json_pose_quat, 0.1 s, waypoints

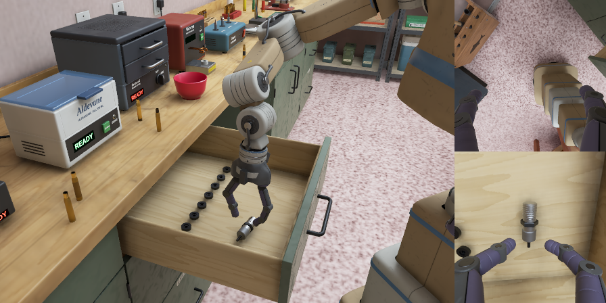R 403 -260 61, 11 7 -99, -57 82 0, 38, tips 0 -28 146, 0 27 146. L 454 280 436, 0 0 -100, 0 -100 0, 126, tips 0 75 146, 0 -74 147. Camera 717 340 637, -35 -79 -51, -91 40 0
{"right": {"position": [0.403, -0.260, 0.061], "rotation": [0.061, -0.301, 0.952, 0.017], "gripper": 0.038, "thumb": [0.000, -0.028, 0.146], "index": [0.000, 0.027, 0.146]}, "left": {"position": [0.454, 0.280, 0.436], "rotation": [0.001, -1.000, 0.000, 0.001], "gripper": 0.126, "thumb": [0.000, 0.075, 0.146], "index": [0.000, -0.074, 0.147]}}

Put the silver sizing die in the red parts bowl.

{"right": {"position": [0.404, -0.260, 0.049], "rotation": [0.065, -0.292, 0.954, 0.015]}, "left": {"position": [0.454, 0.279, 0.436]}}
